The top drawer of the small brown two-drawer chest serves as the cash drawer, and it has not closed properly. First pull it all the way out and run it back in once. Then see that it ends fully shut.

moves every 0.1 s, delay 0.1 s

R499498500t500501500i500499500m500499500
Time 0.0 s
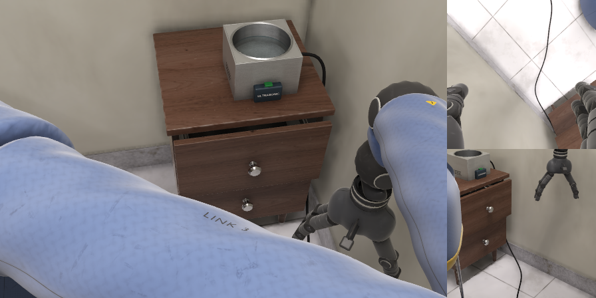C548 R555694358499600500418499558152t500408677i515590678m485590678e542567259

R498501504502499500500t500509500i500491500m500491500
R496505511505497499500t500512500i500488500m500488500
R493511519509494499500t500511499i500489499m500489499
R489516524513491499500t500508499i500490499m500490499
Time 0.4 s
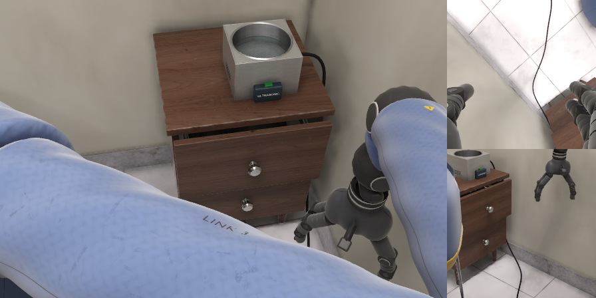C548 R554697363500600507416496554135t500420677i515578678m485578678e541568258

R486518527516491499500t500506500i500489500m500489500
R485518526517491499500t500506500i500488500m500488500
R485518523518491498500t500506500i500488500m500488500
R484519521518492498500t500507500i500488500m500488500
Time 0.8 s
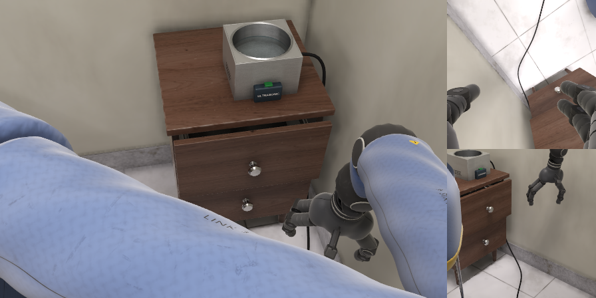C548 R548705374499596529409487540113t500428677i515564678m485564678e540565257

R484518520518492498500t500508500i500488500m500488500
R484518519519492498500t500509500i500488500m500488500
R483518517519493498500t500509500i500495500m500495500
R483518517519494498500t500509500i500496500m500496500
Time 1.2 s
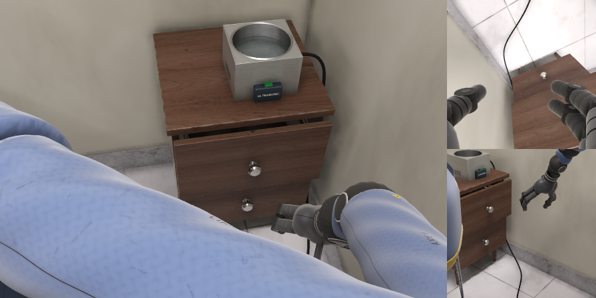C548 R541714383497585552405481525090t500438677i515551678m485551678e540568256

R483517517519494498500t500510500
R484516517518494498500t500498500i500499500m500499500
R484516517518494497500t500505500i500493500m500493500
R484516518519494497500i500499500m500499500
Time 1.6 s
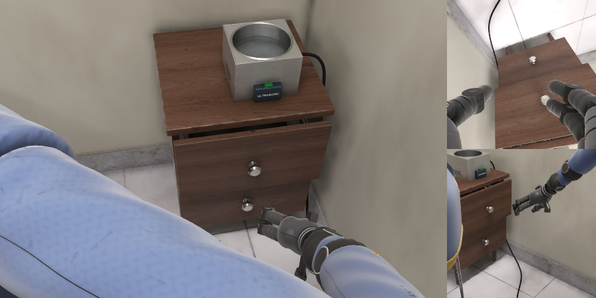C548 R535721392494569572403479511083t500444677i515548678m485548678e540581254

R484515518519494497500t500504500
R484514519518495497500t500503500i500499500m500499500
R485513520518496497500i500501500m500501500
R486512521519496497500
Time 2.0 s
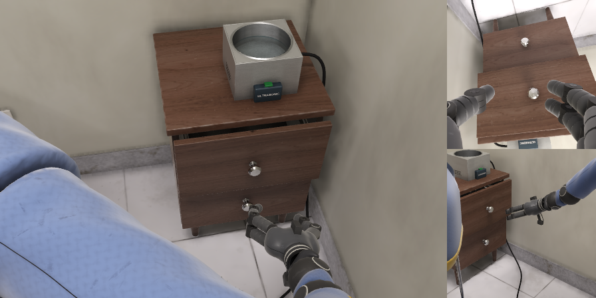C548 R528727401490548587402482498076t500449677i515547678m485547678e537602253

R487510522519496496500
R488509523518496496500
R489508525518497496500
R490506526518497496500
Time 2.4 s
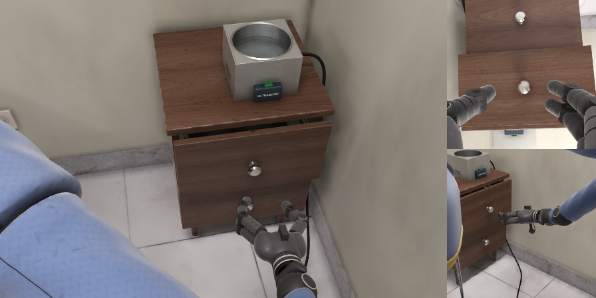C548 R523730411486524596401490488076t500450677i515548678m485548678e531626254

R492504525516498496500
R494503522514498496500
R495501517511499497500
R496500513508499498500
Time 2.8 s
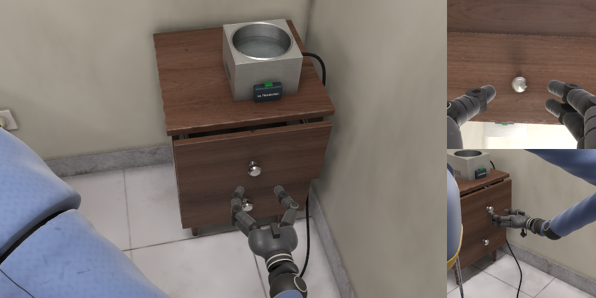C548 R520732421483504598401498483076t500450677i515548678m485548678e525645258

R498499508
R499499503502500499500
hold
hold
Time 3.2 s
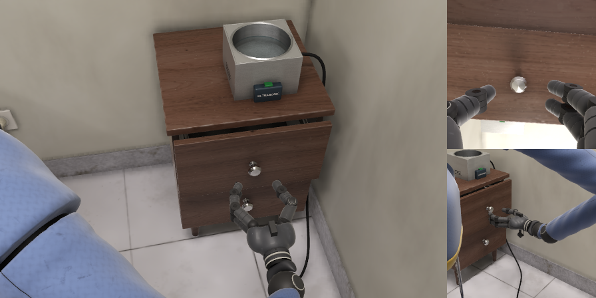C548 R520732423483500598402500483076t500450677i515548678m485548678e523649260

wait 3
R499498500
R499497500
hold
hold
Rt500501500i500499500m500499500
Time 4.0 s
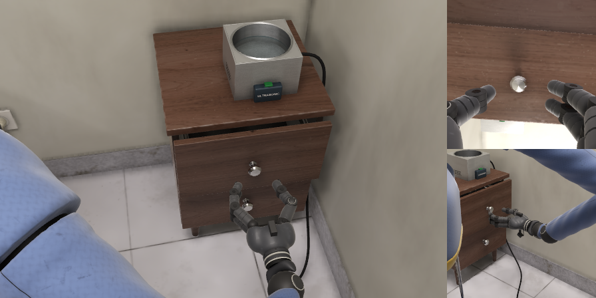C548 R520731423483500599401500483076t500450677i515548678m485548678e524649260

R499499505t500509500i500491500m500491500
R499498511t500512500i500488500m500488500
R499498515t500512500i500488500m500488500
R500498517i500494500m500494500
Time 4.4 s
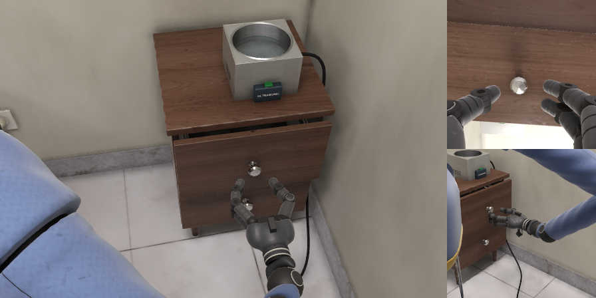C548 R520731427483500598402500483055t500460677i515538678m485538678e523651262

R499497518t500507498i500495499m500495499
R498497517t500504500i500497500m500497500
R497498515t500505499i500496499m500496499
R497498513t500513497i500490498m500490498
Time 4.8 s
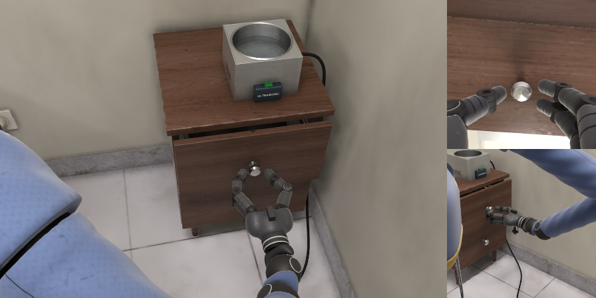C548 R519731434483500598402500483043t500467676i515533678m485533678e523655265

R498498510t500502500i500499500m500499500
R498498508t500507498i500494499m500494499
R498499506t500512496i500491498m500491498
R498499505t500521493i500484496m500484496
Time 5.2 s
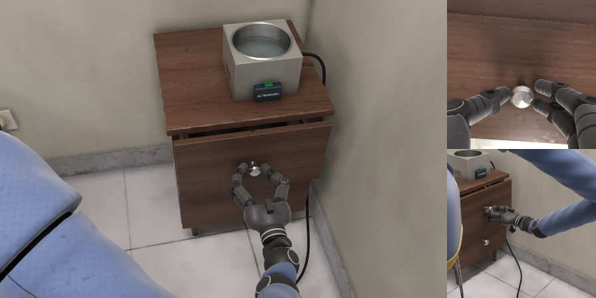C548 R519731438483500599401500483028t500475674i515525676m485525676e523657267

Ri500487496m500487496
Rt500519494i500488497m500487497
hold
Rm500486496
Rt500519493
Ri500488496
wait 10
R497498500
R498498496
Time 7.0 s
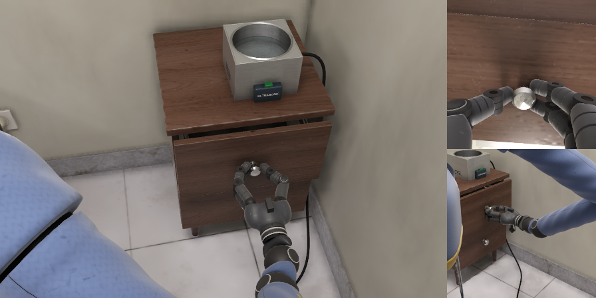C548 R519731438483500599401500483023t500477674i515521676m485522676e523657267

R499499490
R501499481
R504499469
R506499460
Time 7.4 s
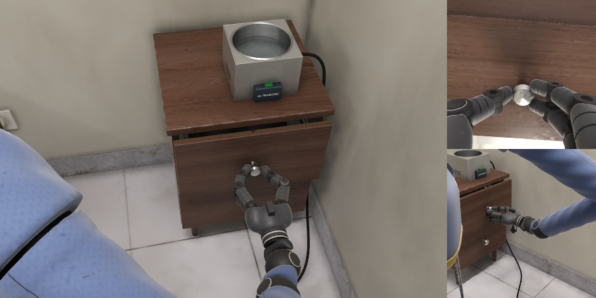C548 R520731432483500599401500483015t500482673i515519676m485519676e523654264

R508499453t500516494i500488496m500487496
R509499450t500507498i500491498m500492498
R509499447t500486509i500509506m500509506
R496498521500500500500t500489509i500506506m500506506
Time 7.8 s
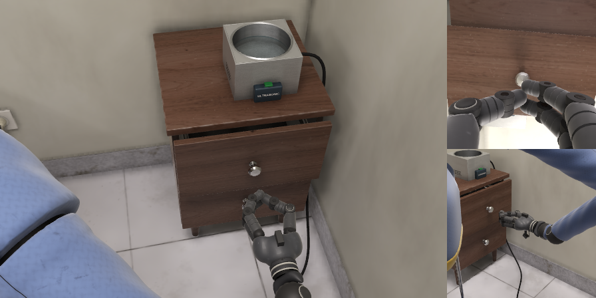C548 R524731411483500599401500483000t500494670i515510674m485510674e524642254

Rt500493506i500504504m500504504
Rt500501502i500497501m500497501
R501499496t500505500i500495500m500495500
R499498499t500505500i500495500m500495500
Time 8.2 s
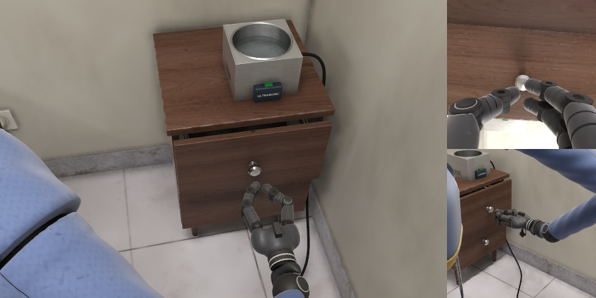C548 R522731421483500599401500483002t500488677i515512678m485512678e523648258

Rt500489500i500509500m500509500
R499499503t500479500i500519500m500519500
R499498504
R498498505
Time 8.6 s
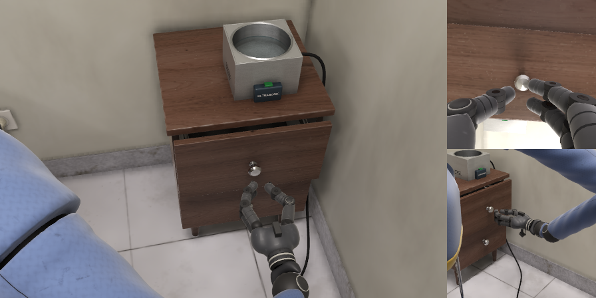C548 R522731422483500599401500483031t500472677i515526678m485526678e524648259

R498498506
R498498508
R498498509
R497499510
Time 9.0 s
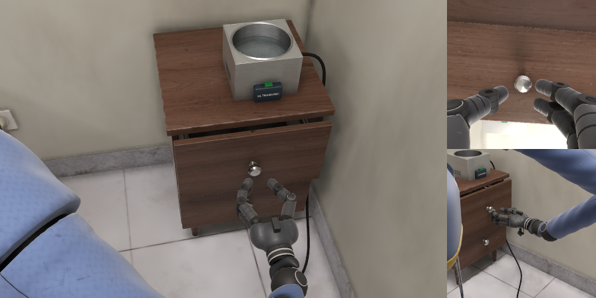C548 R522731426483500599401500483038t500469677i515530678m485530678e523650260

R497499510
R497498511
R498498512
R497498512
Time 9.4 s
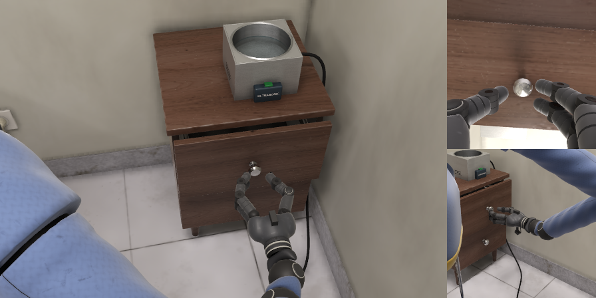C548 R521731431483500599401500483038t500469677i515530678m485530678e523653263

R497498511
R497498511
R498498511
R498499509
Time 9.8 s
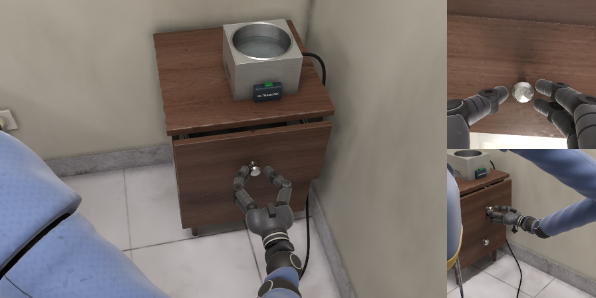C548 R520731436483500599401500483038t500469677i515530678m485530678e523656266

R498499506
hold
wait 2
R499498501
R498498503
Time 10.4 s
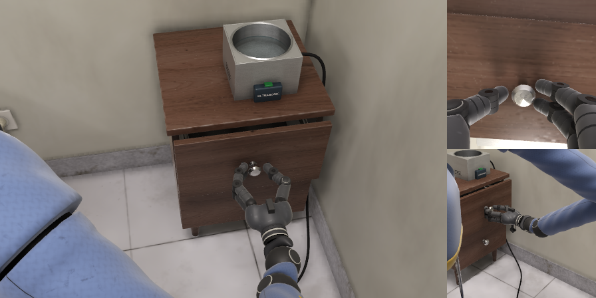C548 R520731437483500599401500483038t500469677i515530678m485530678e523656266

R498498504
R499499504
R499499505
R499498500
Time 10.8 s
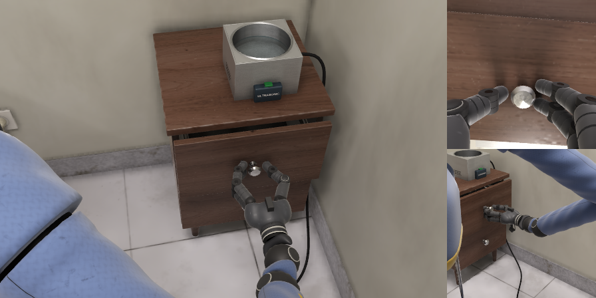C548 R519731439483500598402500483038t500469677i515530678m485530678e523657267

Rm500501500
hold
R500499500
hold
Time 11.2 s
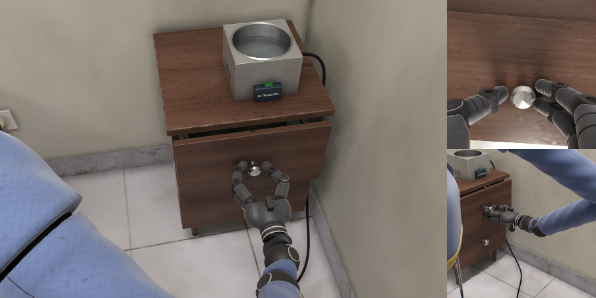C548 R519731439483500598402500483039t500469677i515530678m485530678e523657267

R499498500
R499498500t500502500i500498500m500499500
Rt500505500i500495500m500496500
R499499502
Rt500505500i500495500m500496500
R499498502t500505500i500495500m500496500
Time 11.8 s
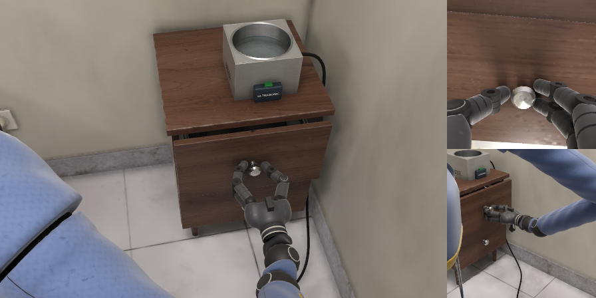C548 R519731439483500598402500483031t500473677i515526678m485527678e523657267

Rt500505500i500495500m500496500
Rt500501500i500495500m500496500
Rt500499500i500499500m500496500
Rm500496501
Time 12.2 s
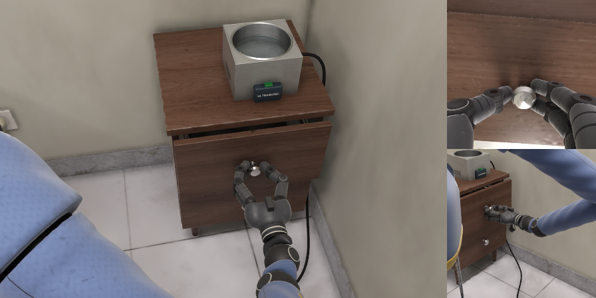C548 R519731439483500599401500483025t500475677i515522678m485522678e523657267

Ri500501500m500496500
Rm500495500
R500498503m500495500
Rt500503499i500498499m500499499
Rt500512496i500491497m500492497
Rt500520492i500484494m500485494
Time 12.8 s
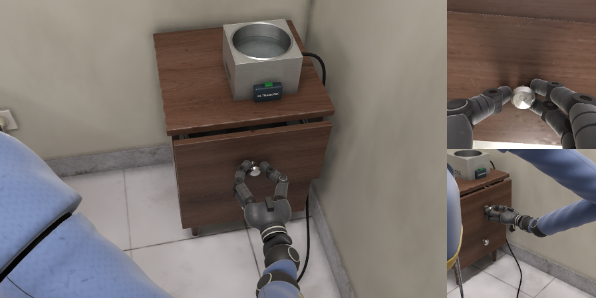C548 R519731439483500598402500483022t500476676i515521678m485520678e523657267

R499498502500500500500t500523490i500482493m500481493
Ri500483494
Rm500483494
R499498500
R499498498
R500498495
R501498492
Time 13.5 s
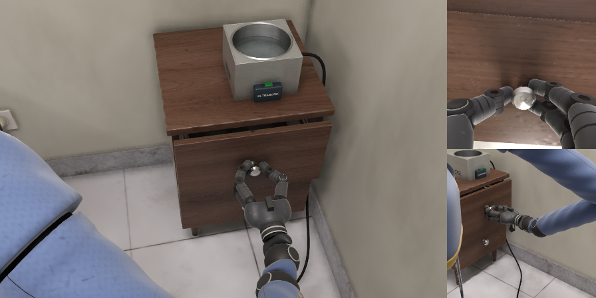C548 R519731439483500598402500483018t500478675i515519677m485518677e523657267

R501498487
R502498481
R504498473
R505498468
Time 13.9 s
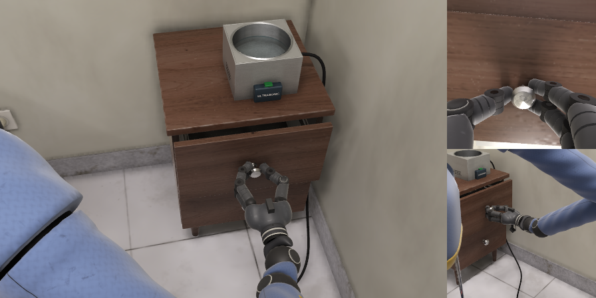C548 R520731436483500598402500483019t500477676i515519677m485518677e523655265

R506498460
R508498451
R509498445
R509498444
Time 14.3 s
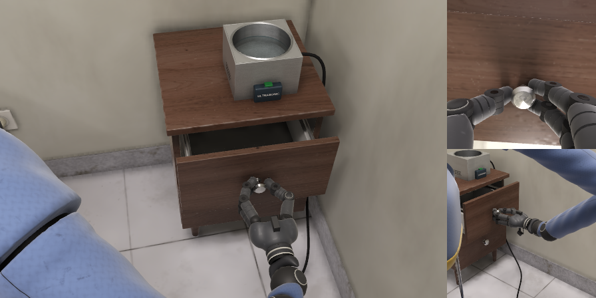C548 R522731420483500599401500483019t500477676i515519678m485517677e523645256

R509498445
R509498444
R509498444
R509498444
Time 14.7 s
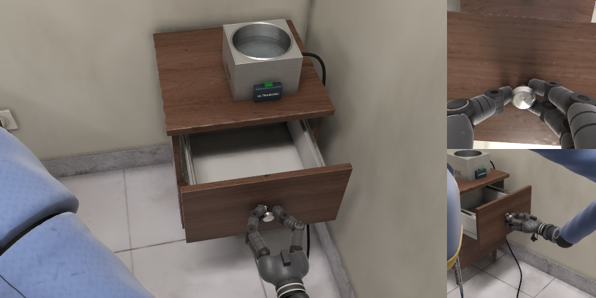C548 R526731399483500599401500483019t500477676i515519678m485517677e524635249

R508498451
R506498459
R505498469
R503498476
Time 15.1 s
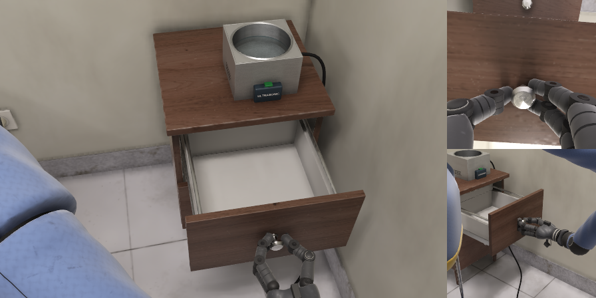C548 R529731382483500599401500483018t500477676i515519678m485517677e524628245

R502498484
hold
R500498493
R500498493
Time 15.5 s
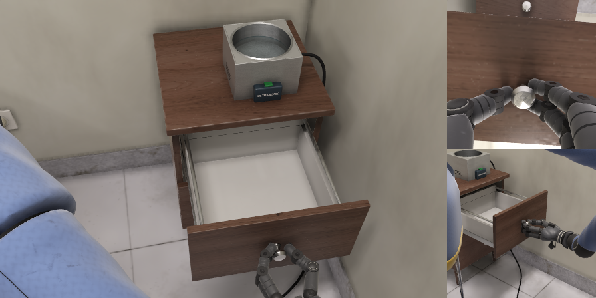C548 R530731379483500599401500483018t500477676i515519678m485517677e524627244

hold
R500498492
R500498491
R501498490
R501498489
R501498489
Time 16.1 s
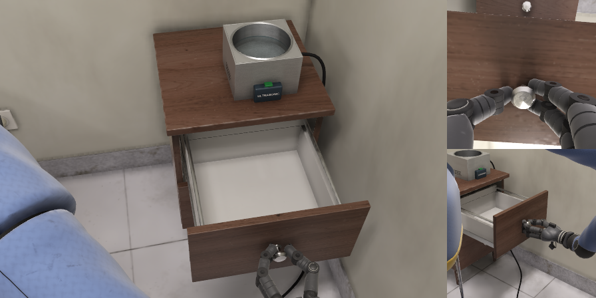C548 R530731378483500599401500483018t500477676i515519678m485517677e524627244

R501498490
R501498490
R501498489
R501498489
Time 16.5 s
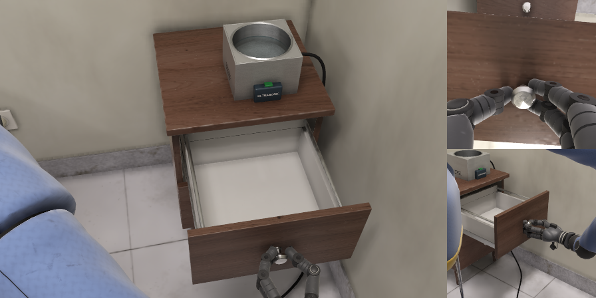C548 R530731376483500599401500483019t500477676i515519678m485517678e523627244

R499498500
hold
hold
hold
